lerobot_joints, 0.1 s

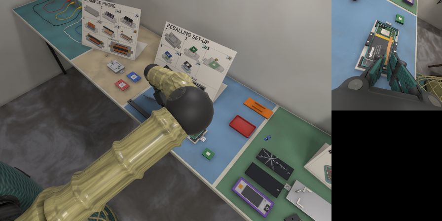R joints 117 32 41 96 101 97 155, 727 -343 49, -28 -62 -73, -95 30 11, 13. Torso joints 547. Base. Camera 218 -550 856, 52 26 -81, 44 -90 -1
{"j1.pos": 116.9, "j2.pos": 31.8, "j3.pos": 41.0, "j4.pos": 95.9, "j5.pos": 100.5, "j6.pos": 97.3, "j7.pos": 155.2, "grip.pos": 12, "t1.pos": 546.7, "forward.pos": 0.0, "left.pos": 0.0, "turn_left.pos": 0.0}

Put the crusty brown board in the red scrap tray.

{"j1.pos": 116.8, "j2.pos": 31.8, "j3.pos": 40.9, "j4.pos": 95.9, "j5.pos": 100.5, "j6.pos": 97.3, "j7.pos": 155.1, "grip.pos": 12, "t1.pos": 546.7, "forward.pos": 0.0, "left.pos": 0.0, "turn_left.pos": 0.0}
